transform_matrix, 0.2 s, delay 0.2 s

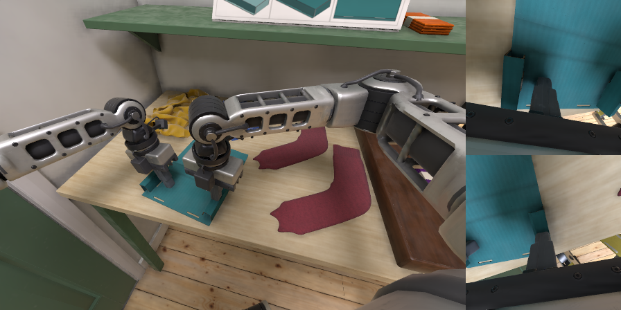R 374 -70 48, 1 0 -100, -68 -73 -1, 0. L 473 36 14, -17 -18 -97, -66 -71 25, 0. Base. Head -18 45. Camera 117 -26 431, 68 -23 -70, -32 -95 0
right matrix: 0.729 -0.684 0.006 0.374 -0.684 -0.729 0.002 -0.070 0.003 -0.005 -1.000 0.048; gripper: 0.000
left matrix: 0.730 -0.662 -0.166 0.473 -0.683 -0.708 -0.181 0.036 0.002 0.246 -0.969 0.014; gripper: 0.000
base: 0.000 0.000 0.000
head: -0.323 0.778

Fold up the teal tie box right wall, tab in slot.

right matrix: 0.730 -0.684 0.002 0.374 -0.684 -0.730 0.001 -0.071 0.001 -0.002 -1.000 0.046
left matrix: 0.730 -0.662 -0.172 0.472 -0.684 -0.707 -0.181 0.036 -0.002 0.249 -0.968 0.007
head: -0.324 0.777
